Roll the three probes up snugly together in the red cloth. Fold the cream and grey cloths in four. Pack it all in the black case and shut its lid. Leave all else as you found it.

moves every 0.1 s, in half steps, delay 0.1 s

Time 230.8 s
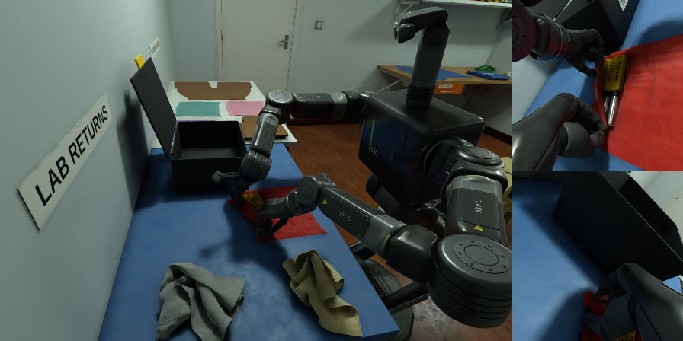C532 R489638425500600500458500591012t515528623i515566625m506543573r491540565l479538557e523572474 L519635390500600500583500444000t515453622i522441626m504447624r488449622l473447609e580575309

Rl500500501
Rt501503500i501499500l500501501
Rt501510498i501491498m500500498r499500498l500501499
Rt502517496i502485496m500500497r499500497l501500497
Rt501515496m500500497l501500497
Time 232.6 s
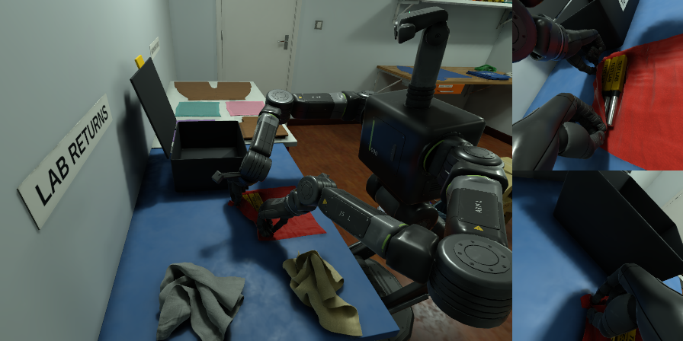C532 R489638425499600500458500591003t515534623i516560624m507543572r490540564l478540558e523572474 L519635390500600500583500444000t515453622i522441626m504447624r488449622l473447609e580575309

Rt500491501i499508501r500500501
Rt500494501i499505501
R502504501t500503500i500498500
Rt501511498i501491498m500500497r500501498l500500498
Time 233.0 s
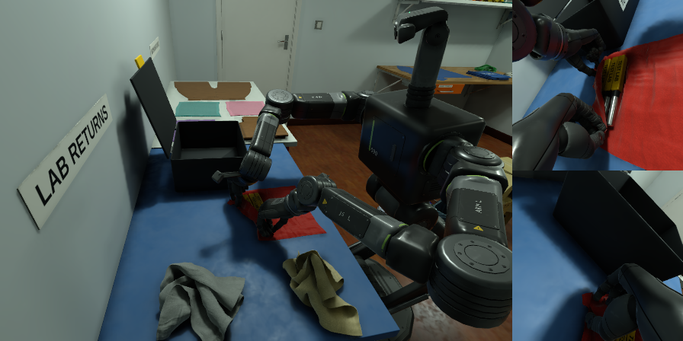C532 R489638425499600500458500591011t515528624i516565625m506544574r490540566l479539559e523572474 L519635390500600500583500444000t515453622i522441626m504447624r488449622l473447609e580575309

Rt501518495i502485495r500500497
Ri502486495m500500497r500500497l501500497
Rt501510497m500500497r500500497
R502502504i501494498m500500497r500500497l501501497
